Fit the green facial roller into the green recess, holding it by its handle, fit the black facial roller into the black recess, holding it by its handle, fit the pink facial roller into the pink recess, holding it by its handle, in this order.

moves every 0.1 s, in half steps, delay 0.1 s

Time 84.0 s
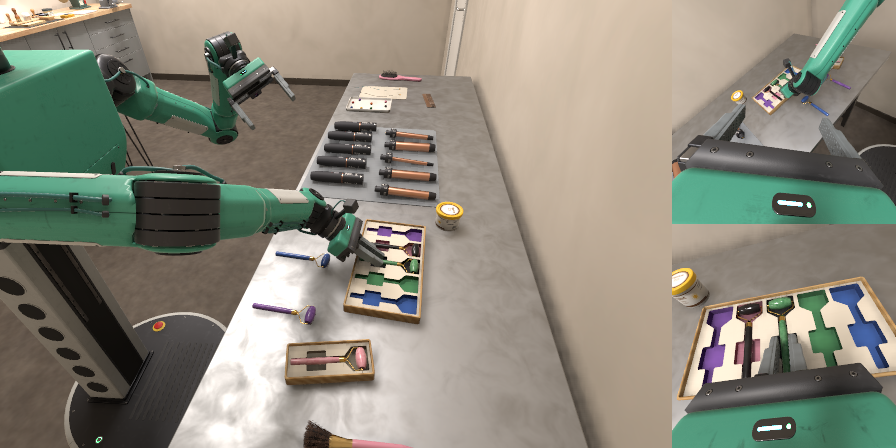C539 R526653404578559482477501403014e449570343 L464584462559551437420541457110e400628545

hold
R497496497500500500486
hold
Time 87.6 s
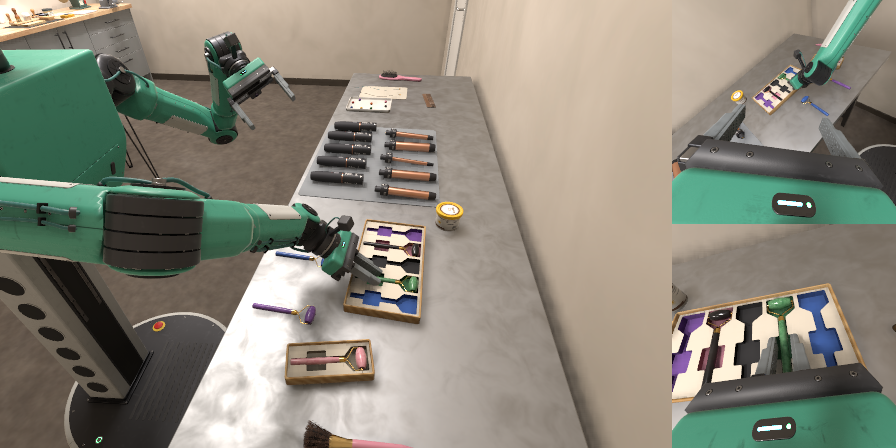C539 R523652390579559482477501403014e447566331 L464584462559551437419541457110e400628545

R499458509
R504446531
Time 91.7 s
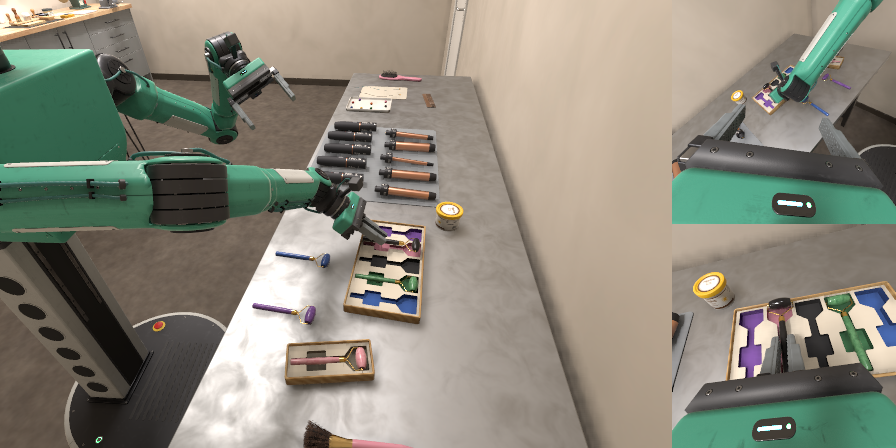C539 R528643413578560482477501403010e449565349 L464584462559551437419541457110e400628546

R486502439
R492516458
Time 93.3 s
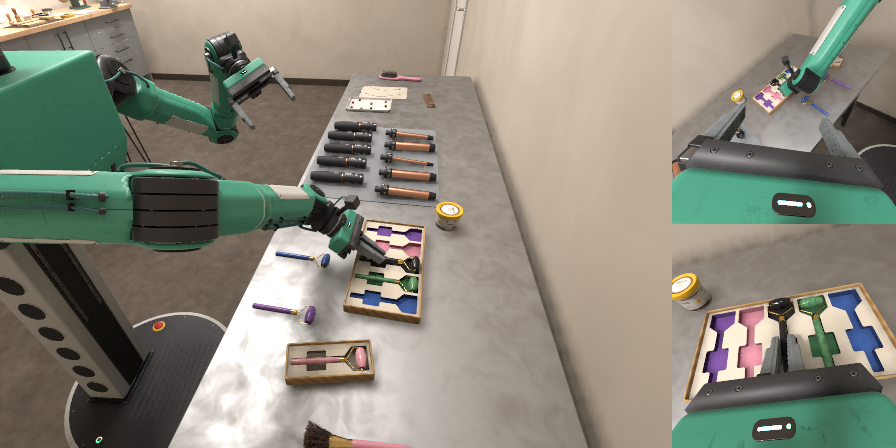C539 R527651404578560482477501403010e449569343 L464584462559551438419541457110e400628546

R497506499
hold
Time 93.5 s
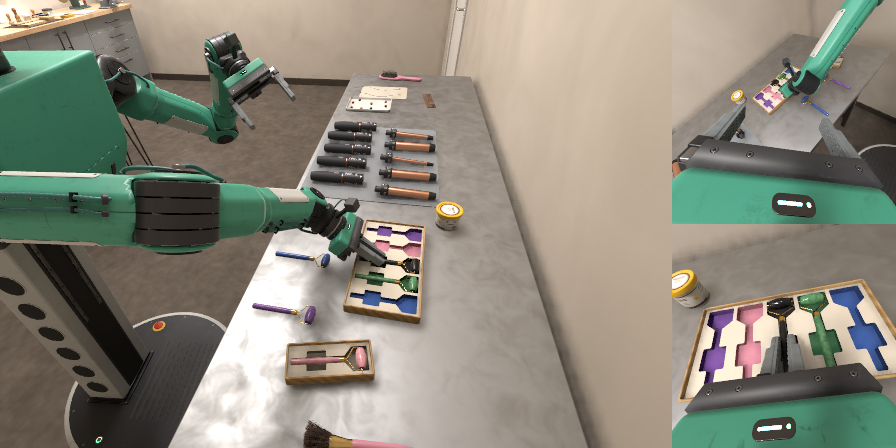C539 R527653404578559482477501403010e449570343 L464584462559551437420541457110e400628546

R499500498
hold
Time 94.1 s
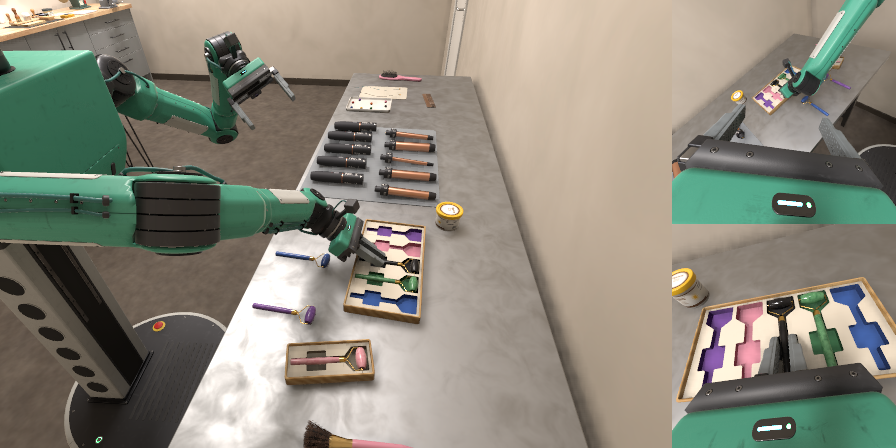C539 R527653404578559482477501403019e449570343 L464584462559551437420541457110e400628546

hold
R499494496
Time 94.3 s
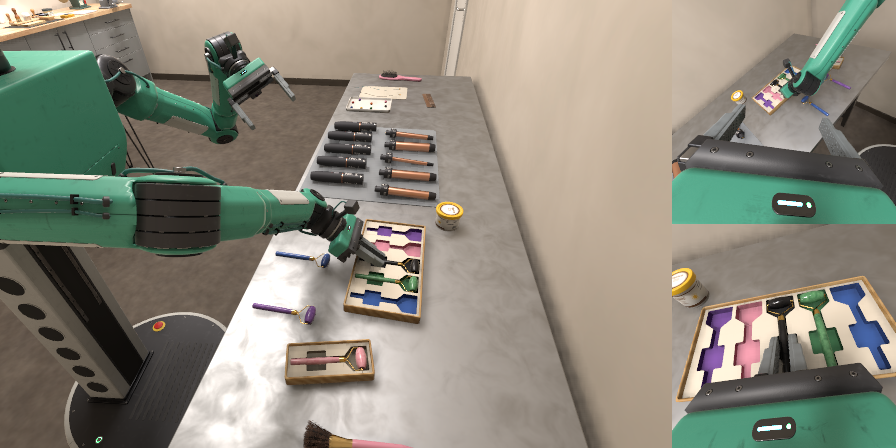C539 R527653404578559482477502403014e449570343 L464584462559551437419541457110e400628546

R499484496
R499468496
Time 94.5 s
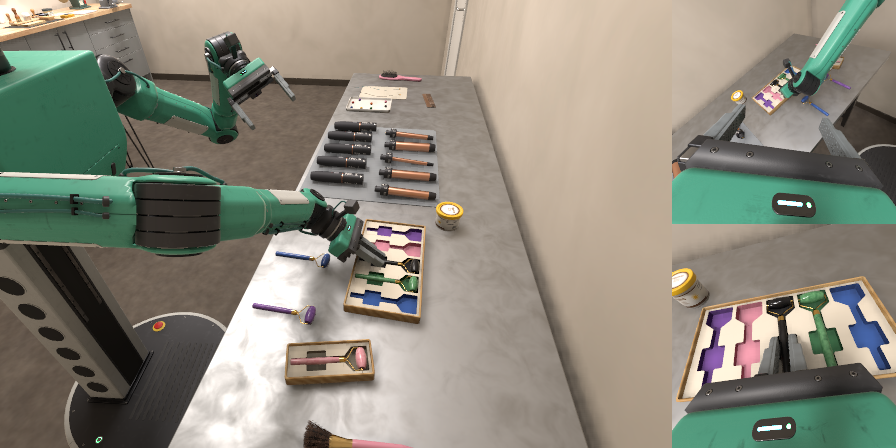C539 R527652404579559482477502403014e449569342 L464584462559551437419541457110e400628546

R494448491500498500500e499460492
R487434484499496503500e495444476
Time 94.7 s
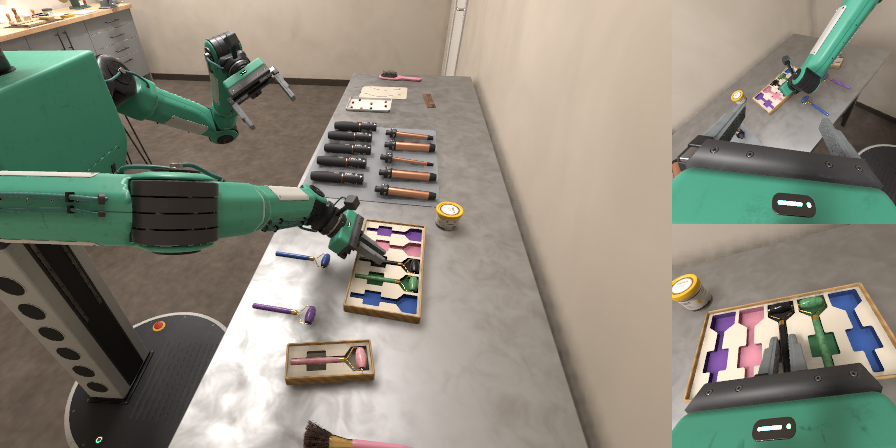C539 R526645403579559483478501402014e449565341 L464584462559551437419541457110e400628546

R477430459500494504500
R466440436500494506500
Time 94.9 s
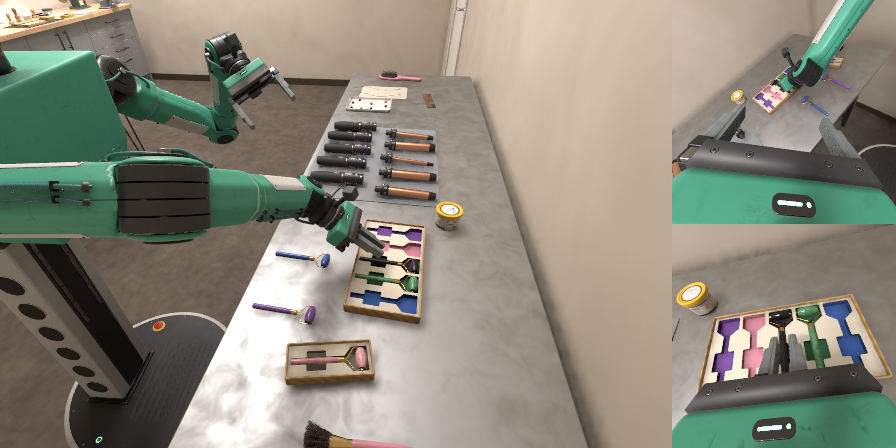C539 R524640401578561484480501402014e448559336 L464584462559551437419541457110e400628546

R457458418500492506500
R452478411500490506500e469462405
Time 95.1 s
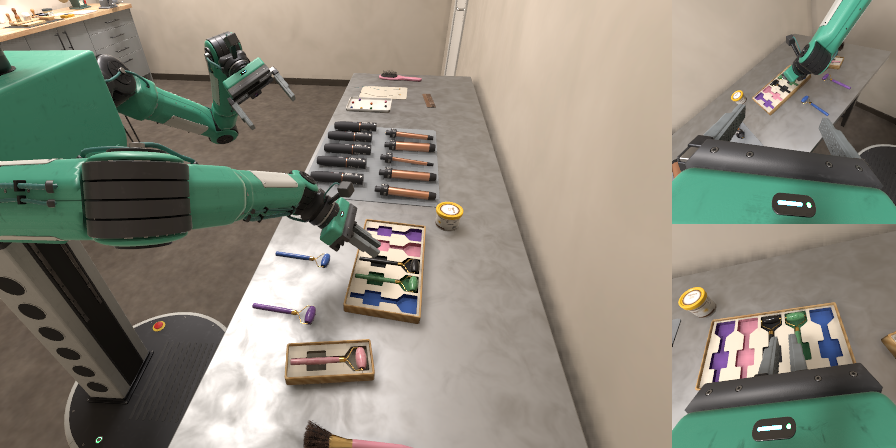C539 R519635390577563487483500401014e445554326 L464584462559551437419541457110e400628546

R449492408500488506500e463472403
R449498408500488506500e457478403
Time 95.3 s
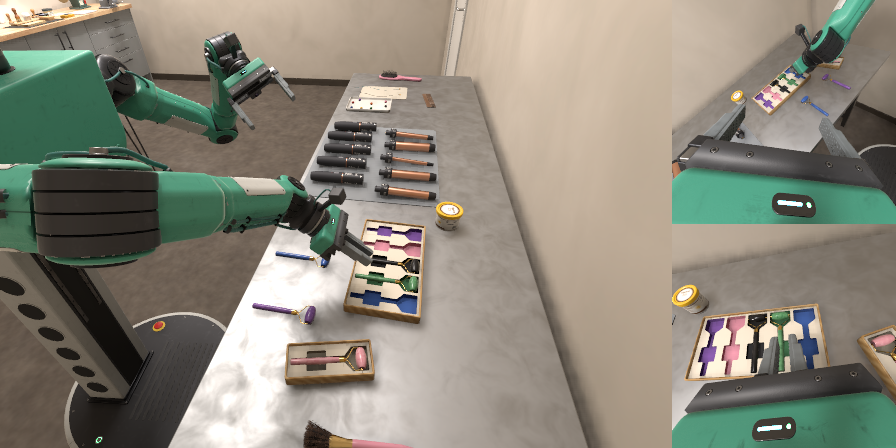C539 R513634381576564491488500401014e441550316 L464584462559551437420541457110e400628546

R448502407501488508500
R450500406501490508500e445512393
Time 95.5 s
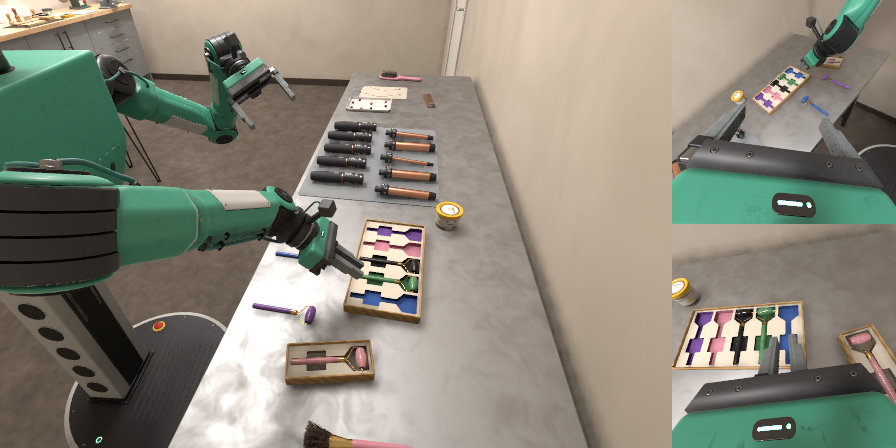C539 R508634371574567494492500400014e435548305 L464584462559551437419541457110e400628546

R449500408501490508500e435532386
R448502407500490506500e426536389
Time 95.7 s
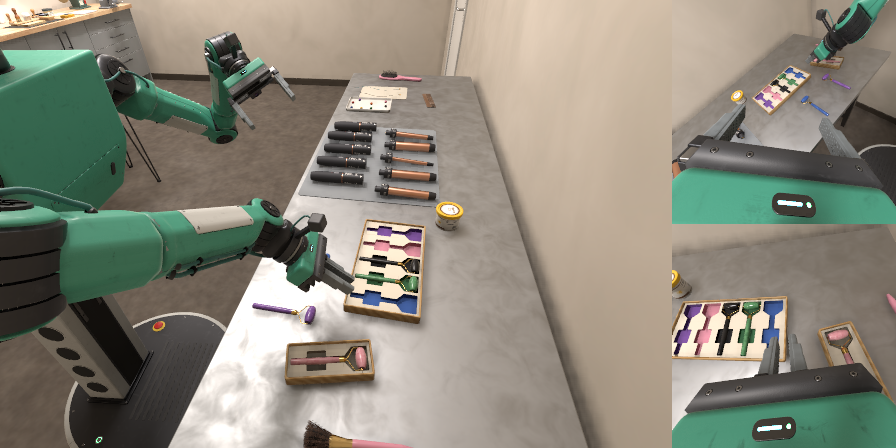C539 R504634364573568496495500400014e428551293 L464584462559551437420541457110e400627546

R448510407500490506500e419536399
R452516411500490506500e417538410
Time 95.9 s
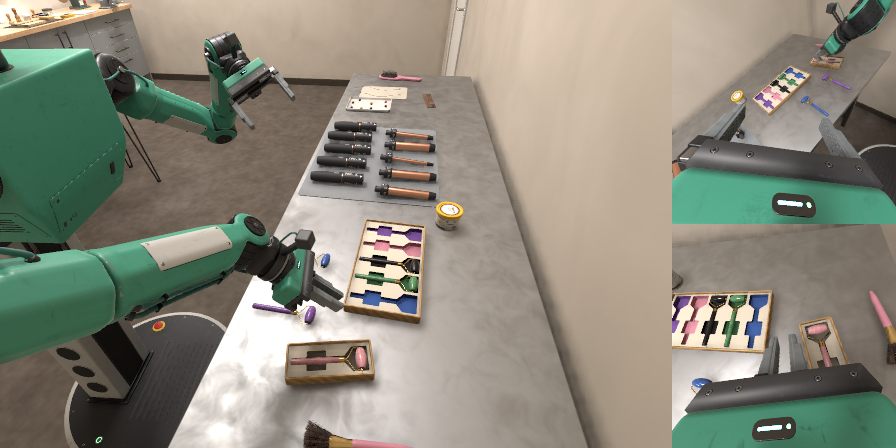C539 R497636352571570500499500400014e419555282 L464584461559551437419541457110e400628546

R457530424500492504500e430542431
R466538440500494504500e443546447
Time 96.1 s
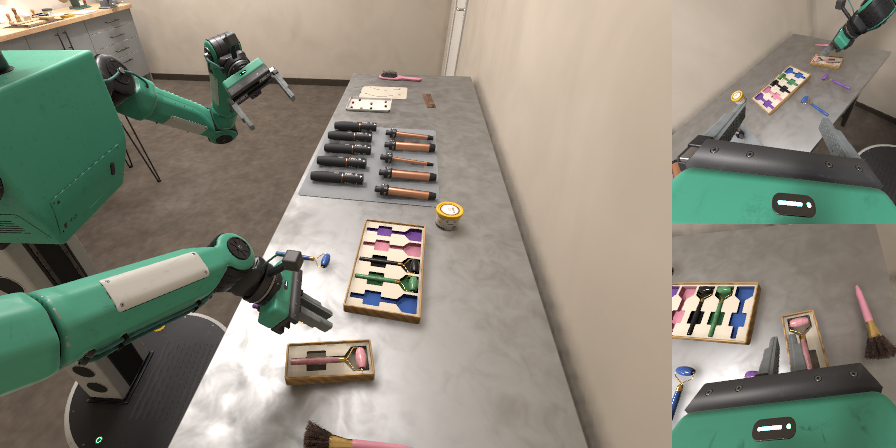C539 R494638346570571502502500400014e411559273 L464584461559551438419541457110e400628546

R479540463499496503500e467542470
R491534482e490530491
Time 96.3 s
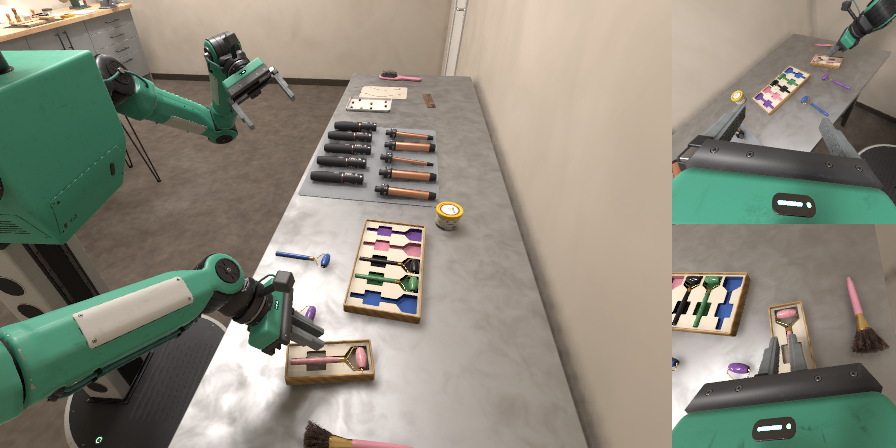C539 R492643341569572503504500400014e407564270 L464584461559551438420541457110e400628546

R497522497e502514499
R498512501500500500500
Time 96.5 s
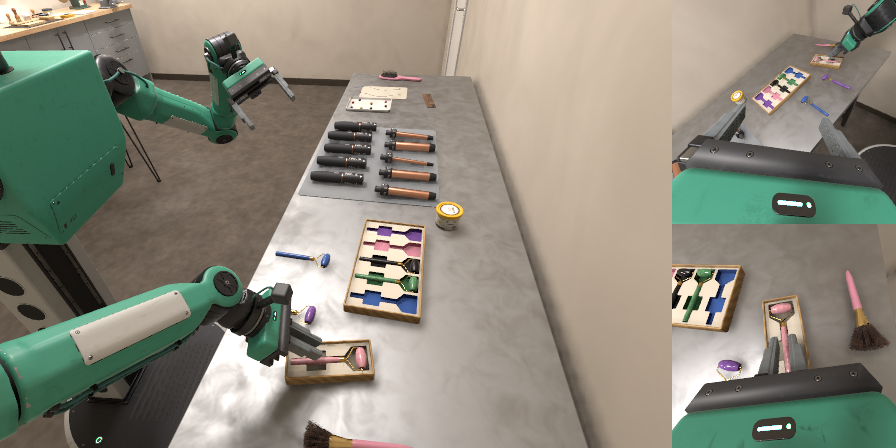C539 R492646341569572503504500400014e406565270 L464584461559551438419541457110e400628546

hold
hold
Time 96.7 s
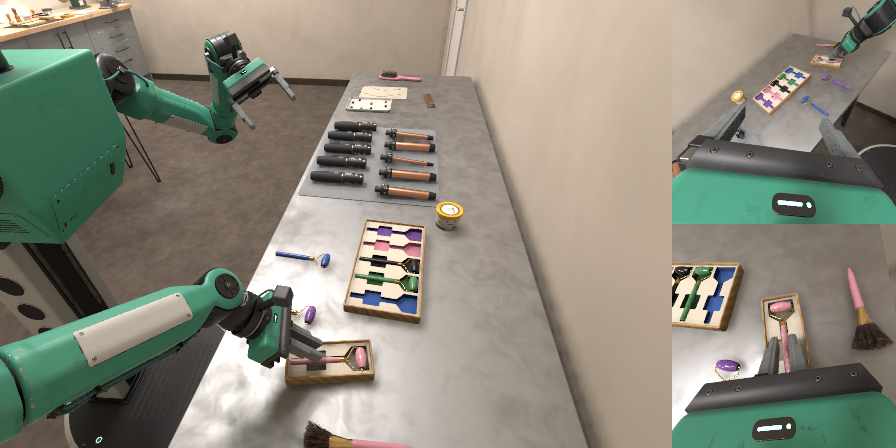C539 R491646341569572503504500400014e407566270 L464584462559551438420541457110e400628546

R497498499
hold
hold
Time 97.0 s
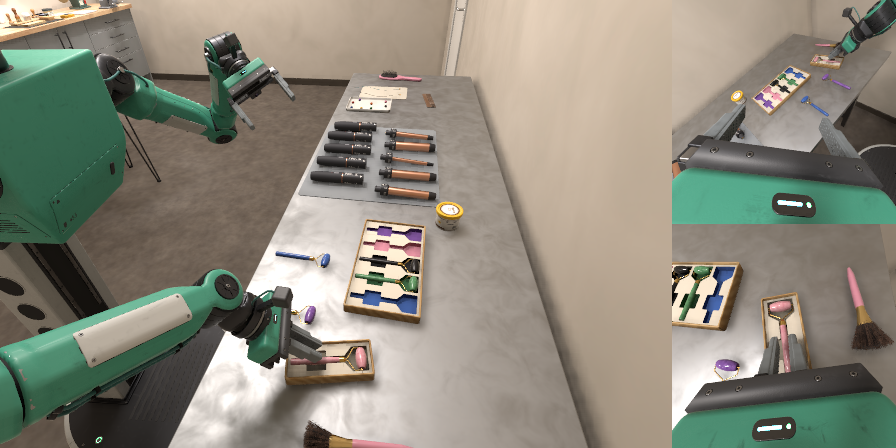C539 R491646341569572503504500400014e406566270 L464584462559551438420541457110e400628546

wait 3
R499498503
hold
hold
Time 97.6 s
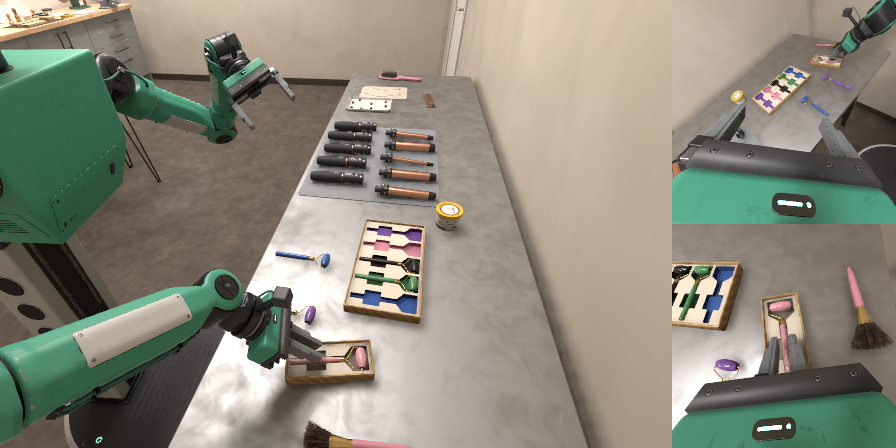C539 R491646341569572503504500400014e407566270 L464584461559551438420541457110e400628546

hold
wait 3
R500508500
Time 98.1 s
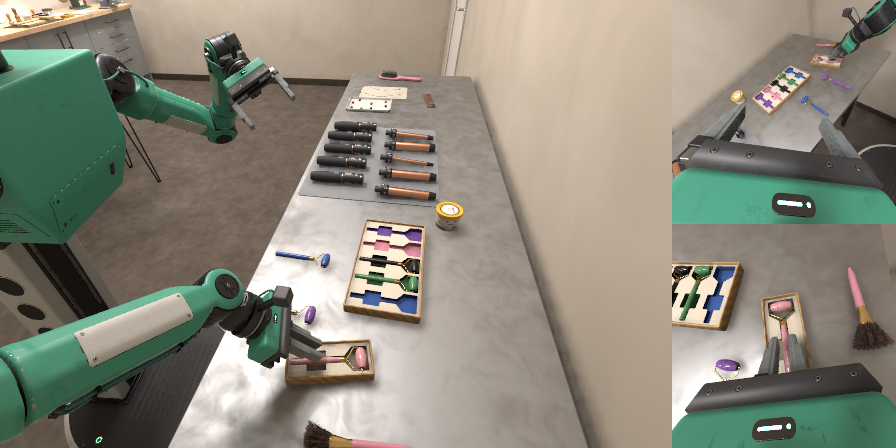C539 R491646341569572503504500400014e407566270 L464584462559551438420541457110e400628546

R500518500502500499500
R498522501
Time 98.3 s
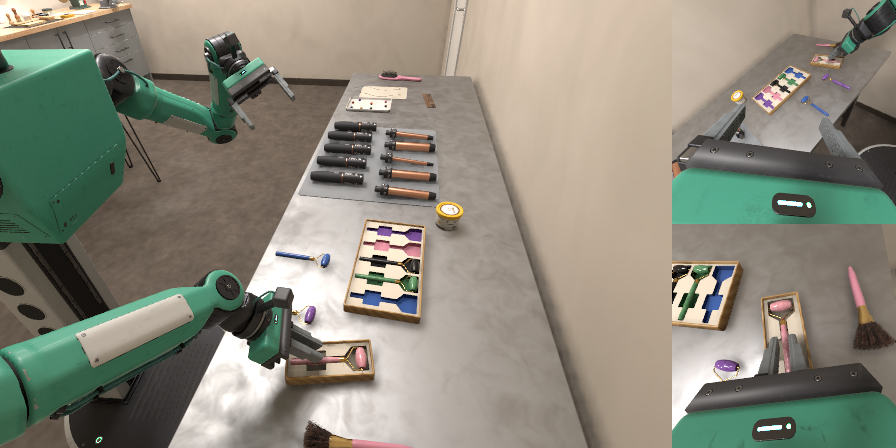C539 R492649341569572503504501400014e407567270 L464584462559551438420541457110e400628546

R497522499
R497516499
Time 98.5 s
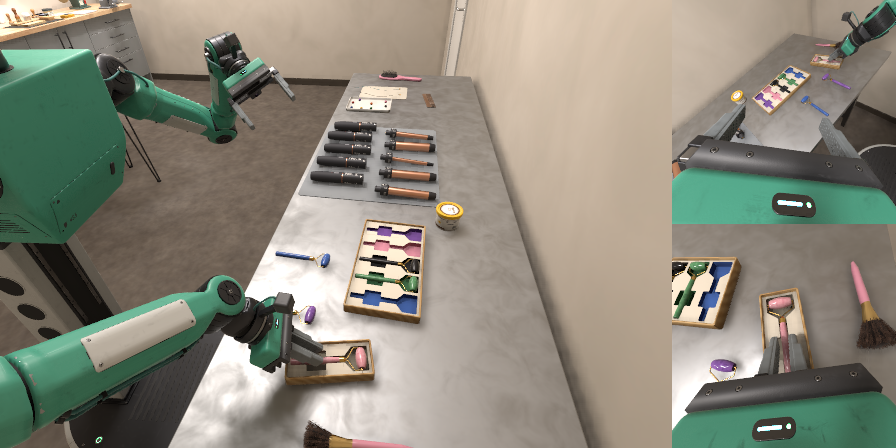C539 R492651341569572503504501400014e407569270 L464584461559551438419541457110e400628546

R498512501
R498508501
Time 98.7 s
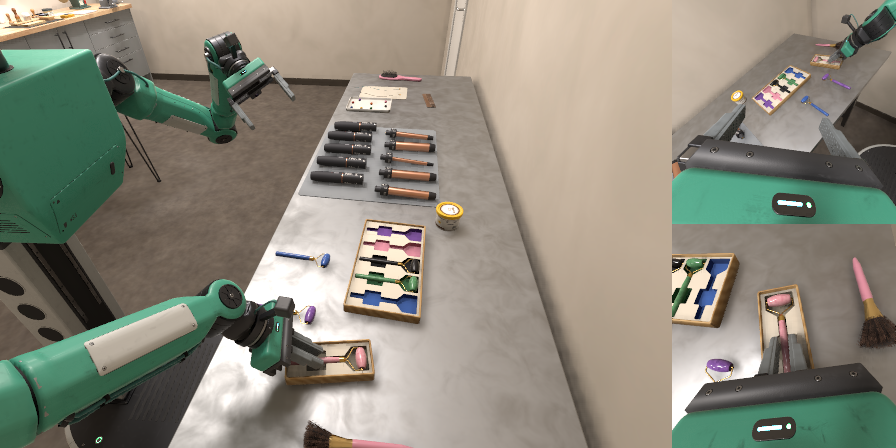C539 R492653341569572503504501400014e407570270 L464584461559551438420541457110e400628546

hold
hold
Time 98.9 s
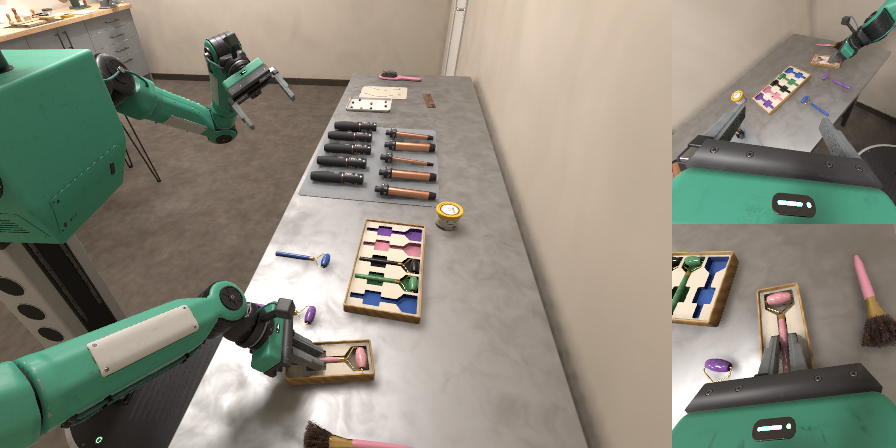C539 R492653341569572503504501400014e408570270 L464584462559551438420541457110e400628546

hold
R498498501500500500485
hold
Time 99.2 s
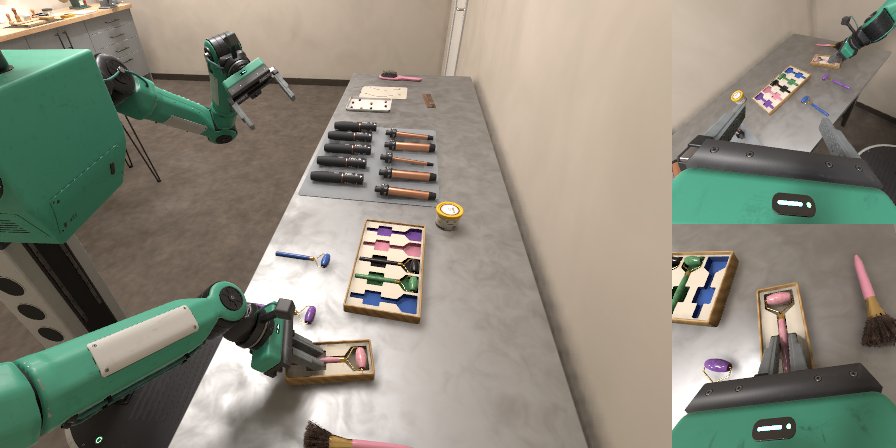C539 R492653341569572503504501400011e408570270 L464584462559551438420541457110e400628546

hold
hold
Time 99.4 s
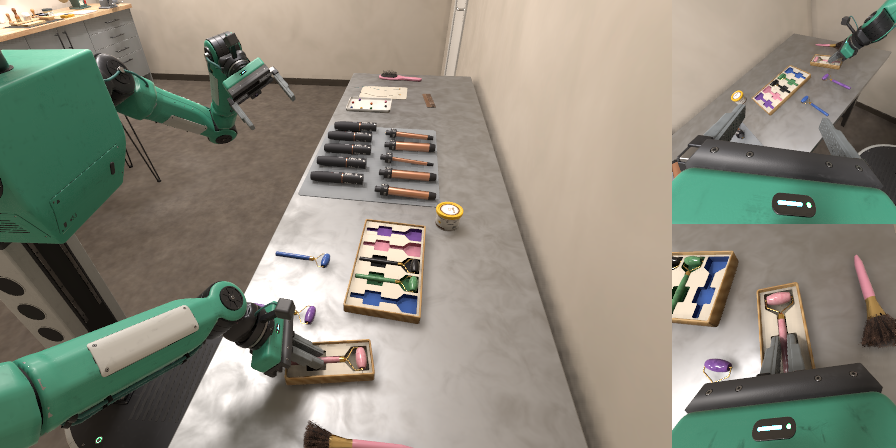C539 R492653341569572503504501400010e408570270 L464584462559551438420541457110e400628546

R497490499e505490502
R498476501
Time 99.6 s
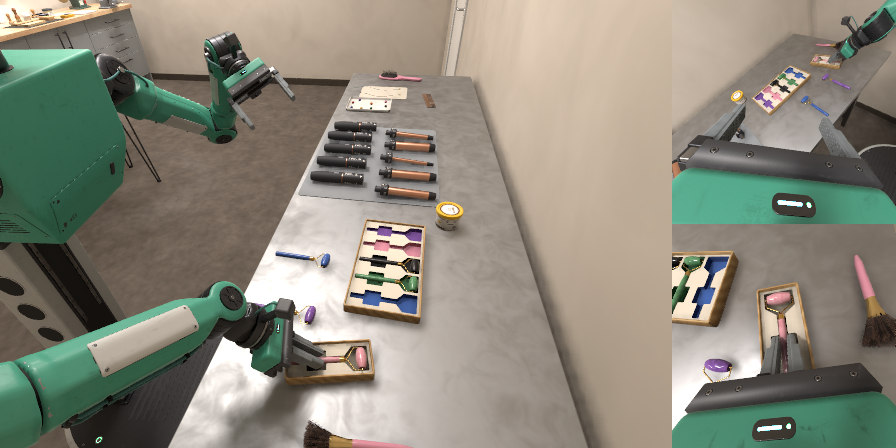C539 R492653341569572503504501400010e408570270 L464584461559551438420541457110e400628546

R501454504500502500500
R504432511e504462505
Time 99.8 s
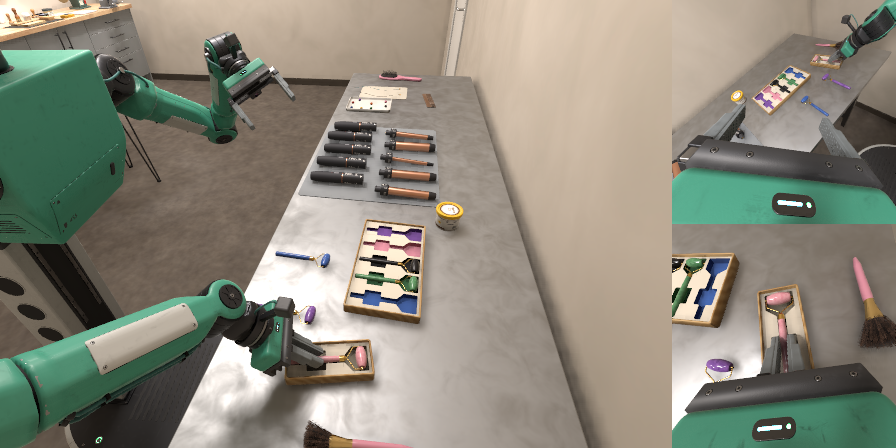C539 R492650341569572503504501400010e407567270 L464584461559551438419541457110e400628546

R512422530500504500500
R524426555500506500500
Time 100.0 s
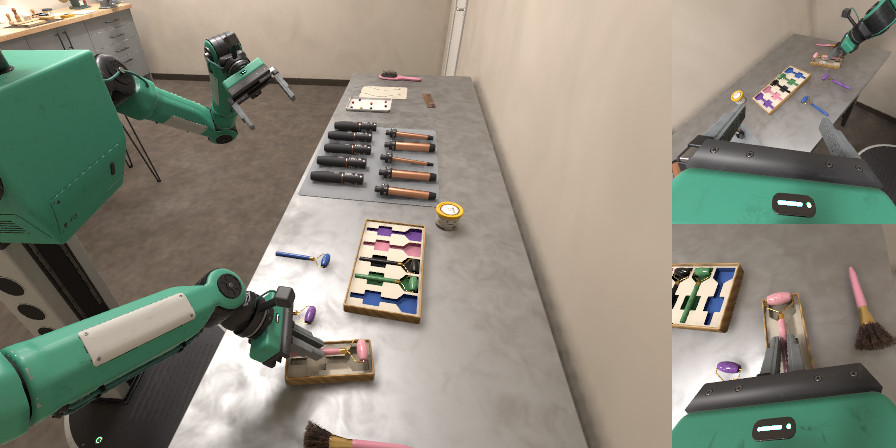C539 R493642343569572503503501400010e408562271 L464584461559551438420541457110e400628546

R537446578500508500500e566474558
R545464592500508500500e580482578
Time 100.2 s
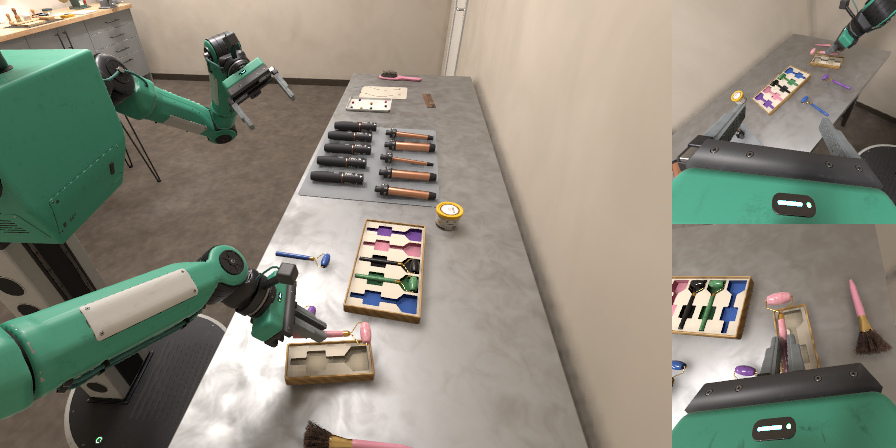C539 R496635349569572501500501400010e415560277 L464584461559551438420541457110e400628546

R545482596500508500500e582494588
R545492596499510498500e577500592
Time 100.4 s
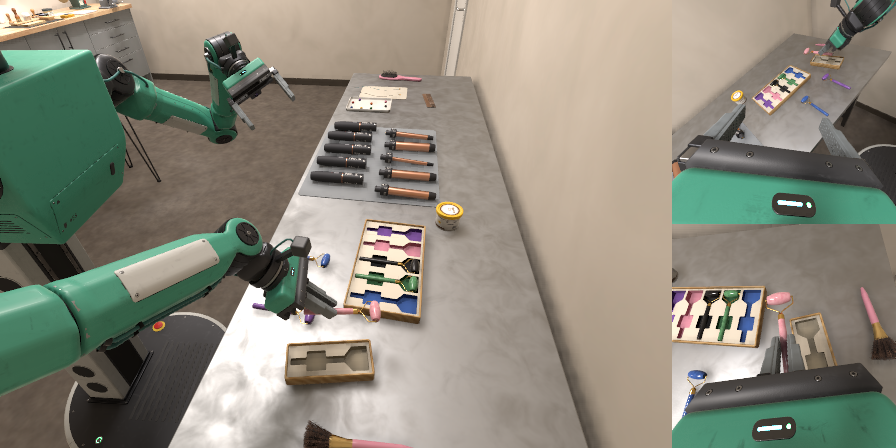C539 R501633359569572499497501400010e424559286 L464584462559551438419541457110e400628546

R545496596501510497500e573508598
R545498596501510497500e565510599
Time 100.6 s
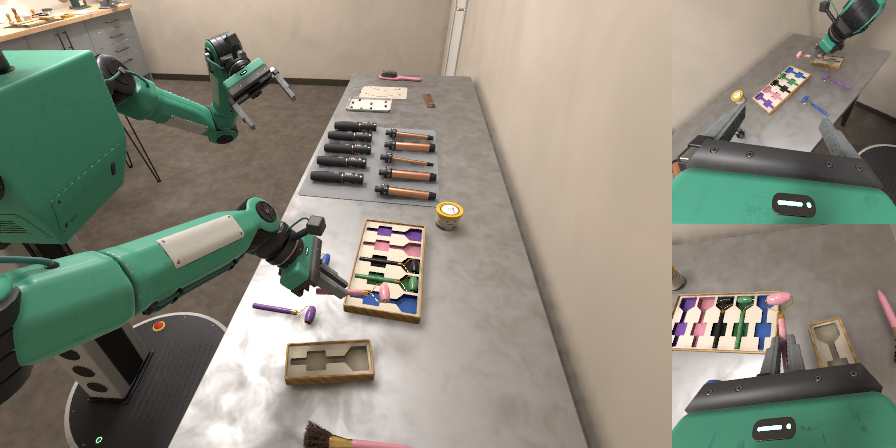C539 R507632372569572495492501400010e432559296 L464584462559551438419541457110e401628546

R545496596500510500500e561514605
R543500597500510500500e553516606 Le500504496
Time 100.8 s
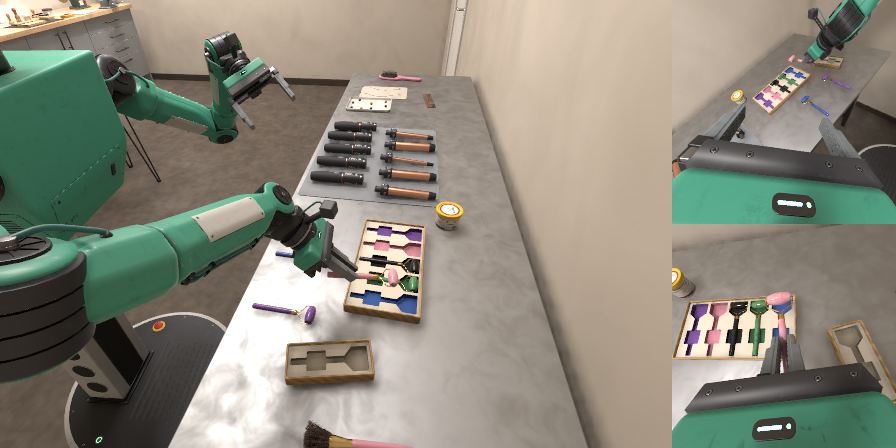C539 R512632382569572493489501401010e438560306 L464584462559551438419541457110e400628546

R545498596501510497500e545512607
R544500594501508497500
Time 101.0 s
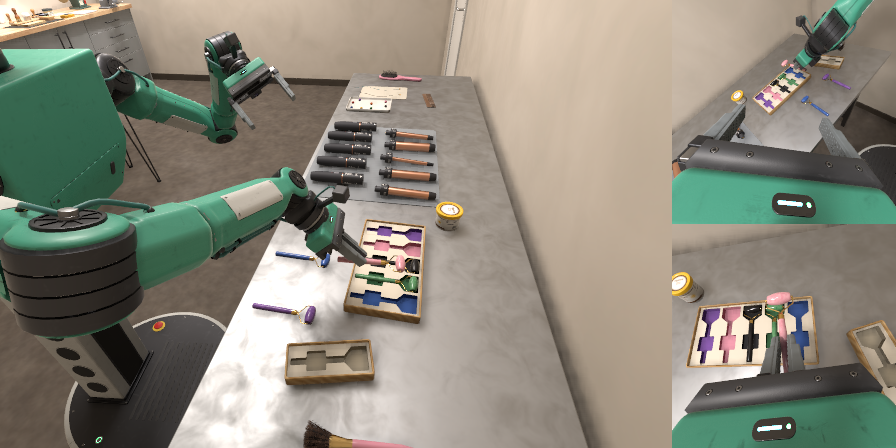C539 R516632390569572491486501401010e443561318 L464584462559551438420541457110e400628545

R544502594500508500500
R543512593500508500500
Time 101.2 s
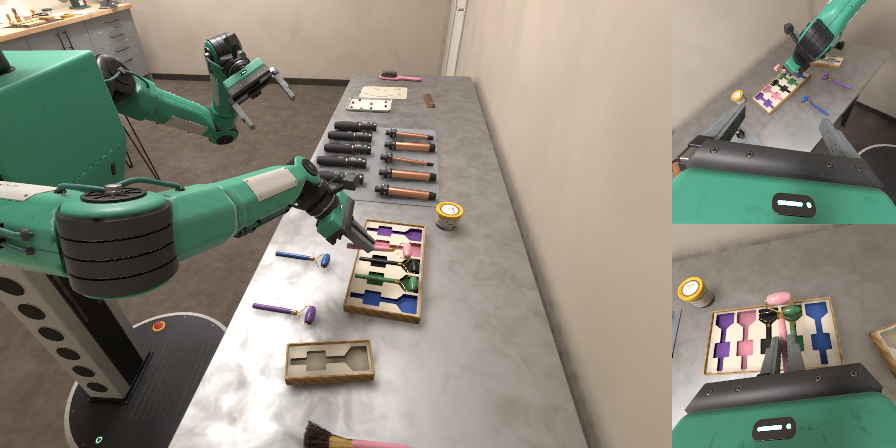C539 R522633403568572488482501402010e447564329 L464584462559551438420541457110e400628545

R540526583499506498500
R530544565501504497500
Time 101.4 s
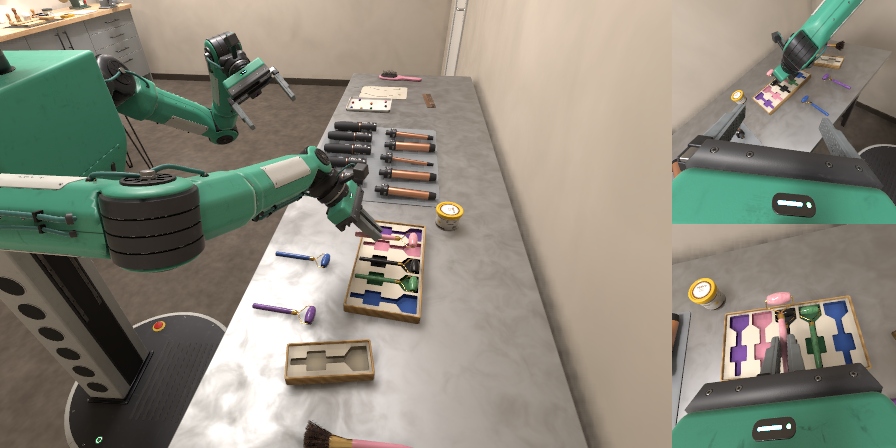C539 R527636412568572486479501402010e449567340 L464584462559551438420541457110e400628545

R519550542501504497500
R509544518e502534542
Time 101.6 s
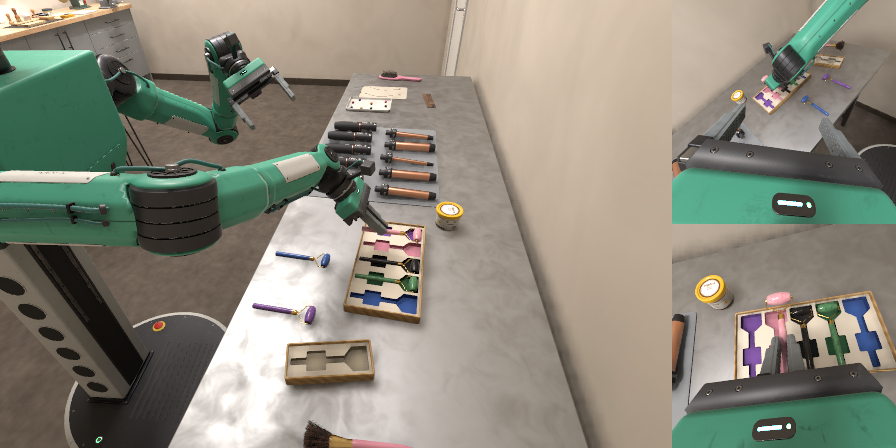C539 R529640417568572486478501402010e449572347 L464584462559551438420541457110e400628545

R501532504e500520522
R499518496
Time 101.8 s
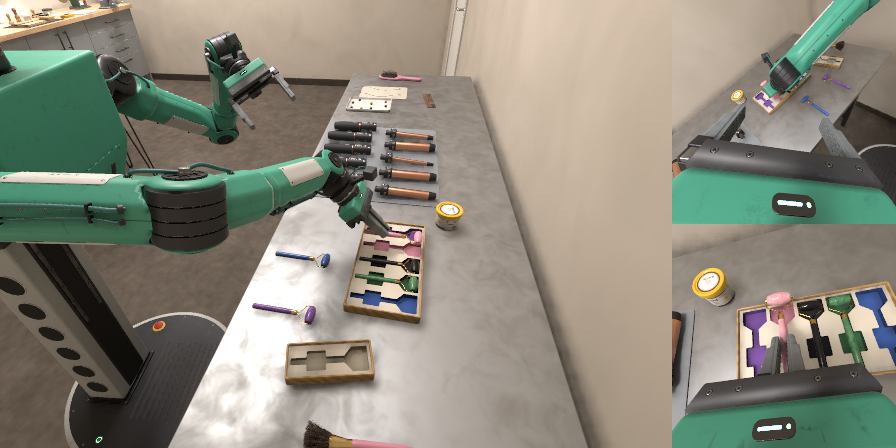C539 R530644418568572485477501403010e449574350 L464584462559551438420541457110e401628545

R497508497500500500500
hold
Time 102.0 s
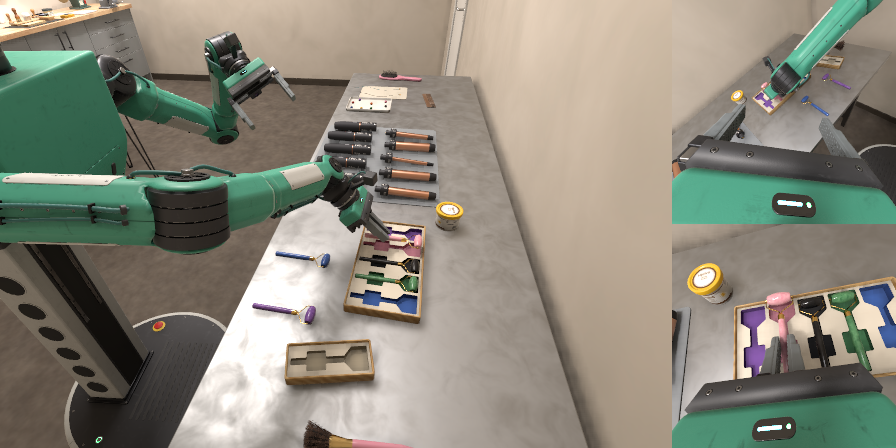C539 R530646418568572485477501403010e449575350 L464584462559551438420541457110e400628545

R497498499
hold
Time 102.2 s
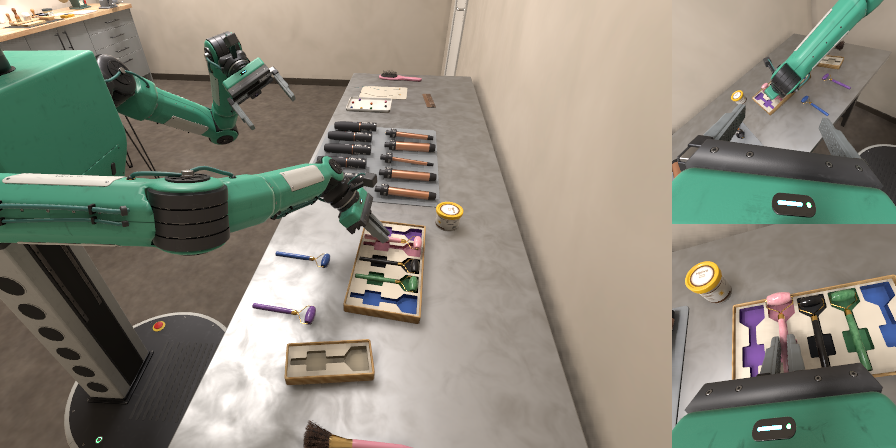C539 R530647418568572485477501403010e449575350 L464584462559551438420541457110e400628545

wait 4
R499496496
hold
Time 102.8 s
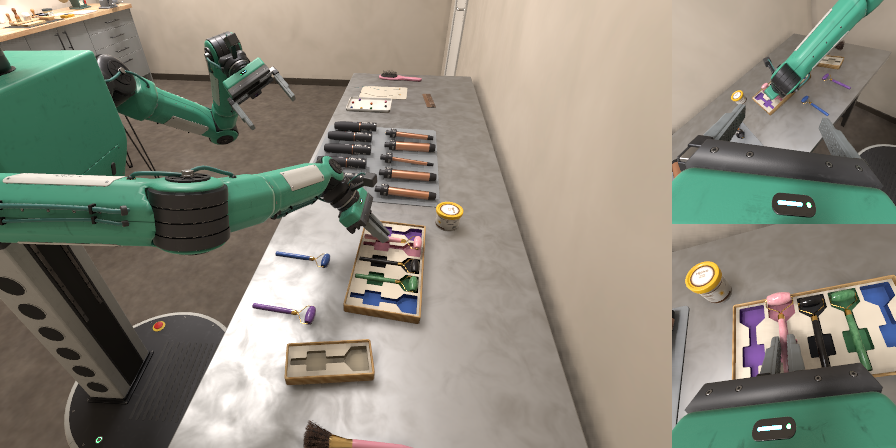C539 R530646418568572485477501403010e449575350 L464584462559551437420541457110e401628545

hold
hold
